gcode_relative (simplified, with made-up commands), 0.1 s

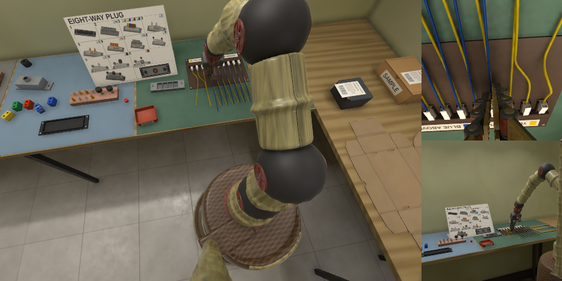R 659 -174 38, 44 -15 -88, 32 95 0, 1. Base. Camera 30 161 736, 37 -20 -91, -47 -88 0

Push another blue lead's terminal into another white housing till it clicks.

G91 G1 X0.0 Y0.0 Z0.0 A0.0 B0.0 C0.0 S0.0
